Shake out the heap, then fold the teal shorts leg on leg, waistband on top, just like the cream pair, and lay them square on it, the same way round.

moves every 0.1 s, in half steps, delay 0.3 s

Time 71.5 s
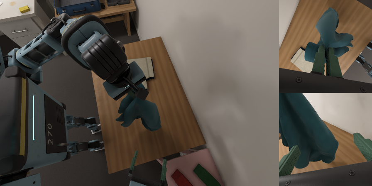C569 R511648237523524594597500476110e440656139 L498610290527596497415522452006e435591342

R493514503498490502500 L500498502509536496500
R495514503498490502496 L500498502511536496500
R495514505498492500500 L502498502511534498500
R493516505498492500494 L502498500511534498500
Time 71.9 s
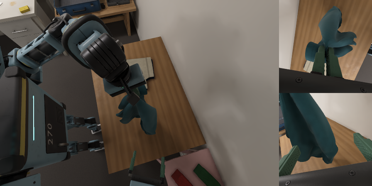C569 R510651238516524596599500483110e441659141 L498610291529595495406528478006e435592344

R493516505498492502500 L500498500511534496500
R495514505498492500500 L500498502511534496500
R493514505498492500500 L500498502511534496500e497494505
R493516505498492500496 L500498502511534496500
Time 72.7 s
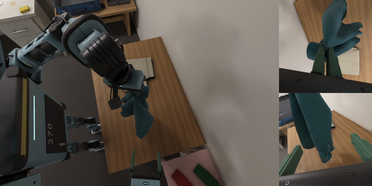C569 R507658240504527596600499496100e443663145 L498610291531595495411531533006e435592345

R495516505498490500500 L502498502511534496500
R495514505498490500500 L502498502511534496500
R495514505498492500500 L502498502511534496500
R493516505498492500496 L500498502511534496500
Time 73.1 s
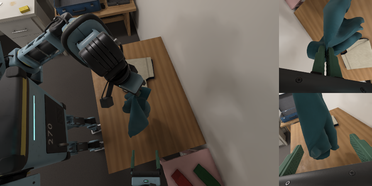C569 R506661241497529596600500503096e445664147 L499610292532595495423529557006e435593345

R492514507498492502500 L500498500511532496500
R495512505498494502500 L500498500511530496500
R497512504498496500500 L500500500509524498500
R497510504500496500500 L500500502506518499495e497496504
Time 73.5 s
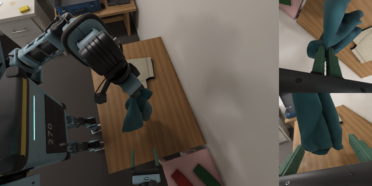C569 R505665243491530595600500510092e446666149 L499610292533594495444524579006e435593346

R498504502500496500500e504496501 L500498502502512498500
hold
R500500500
hold
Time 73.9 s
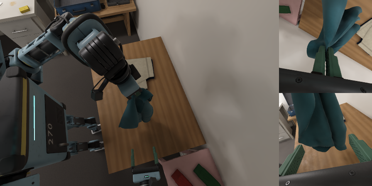C569 R504666243488531594599500513092e447666150 L499610292534594494454522586004e435593347

hold
hold
hold
hold
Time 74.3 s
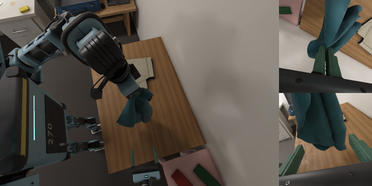C569 R504667243488531594599500512092e447666150 L499610292534594494454522586004e435593347

hold
hold
hold
hold
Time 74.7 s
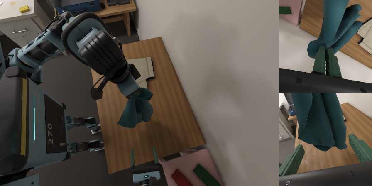C569 R504667243488531594599500512092e447666150 L499610292534594494454522586004e435593347

hold
hold
hold
hold
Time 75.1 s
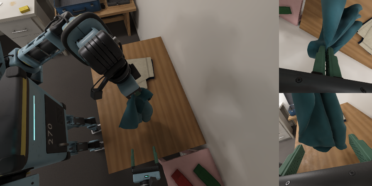C569 R504667243488531594599500512092e447666150 L499610292534594494454522586004e435593347

hold
hold
hold
hold
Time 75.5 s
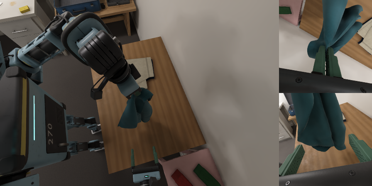C569 R504667243488531594599500512092e447666150 L499610292534594494454522586004e435593347

hold
hold
hold
hold
